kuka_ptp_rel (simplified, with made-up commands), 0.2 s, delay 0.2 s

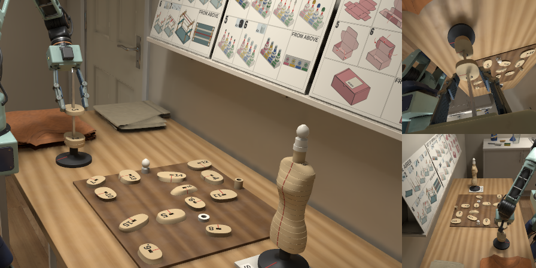R joints -59 37 -8 97 -17 76 -29, 339 248 190, -1 -59 -80, 100 -2 0, 57. Torso joints 393. Base. Camera -115 -1189 634, 51 79 -33, 85 -52 7

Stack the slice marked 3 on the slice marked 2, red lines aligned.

PTP_REL {A1 0.25, A2 2.88, A3 0.34, A4 -0.21, A5 -0.02, A6 -2.52, A7 0.90}
GRIP(52.5)
